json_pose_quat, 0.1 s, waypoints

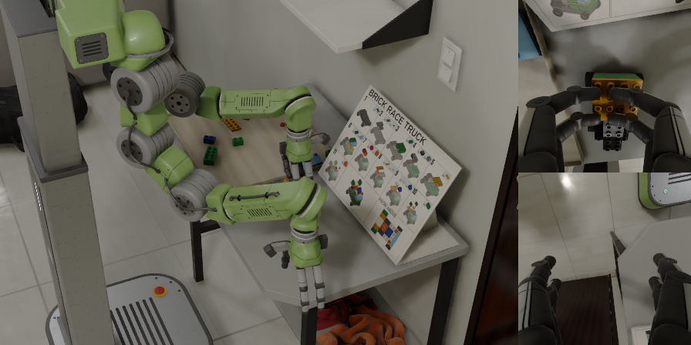R 310 -529 102, 0 0 -100, 14 99 0, 126, tips 18 -74 147, 18 74 147, -18 74 147, -18 -74 147. L 495 -129 57, 2 -1 -100, -16 -99 1, 8, tips 18 12 129, 18 -12 129, -18 -12 128, -18 12 128. Base. Camera -323 -1700 1439, 32 72 -61, 91 -41 0
{"right": {"position": [0.310, -0.529, 0.102], "rotation": [0.001, 0.068, 0.998, 0.001], "gripper": 0.126, "thumb": [0.018, -0.074, 0.147], "index": [0.018, 0.074, 0.147], "middle": [-0.018, 0.074, 0.147], "ring": [-0.018, -0.074, 0.147]}, "left": {"position": [0.495, -0.129, 0.057], "rotation": [0.003, 0.997, -0.080, 0.008], "gripper": 0.008, "thumb": [0.018, 0.012, 0.129], "index": [0.018, -0.012, 0.129], "middle": [-0.018, -0.012, 0.128], "ring": [-0.018, 0.012, 0.128]}, "base": [0.000, 0.000, 0.000]}

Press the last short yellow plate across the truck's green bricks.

{"right": {"position": [0.311, -0.530, 0.101], "rotation": [-0.001, 0.069, 0.998, 0.001]}, "left": {"position": [0.491, -0.127, 0.044], "rotation": [-0.001, 0.997, -0.080, 0.001], "gripper": 0.005, "thumb": [0.018, 0.010, 0.129], "index": [0.018, -0.008, 0.128], "middle": [-0.018, -0.009, 0.128], "ring": [-0.018, 0.009, 0.128]}}
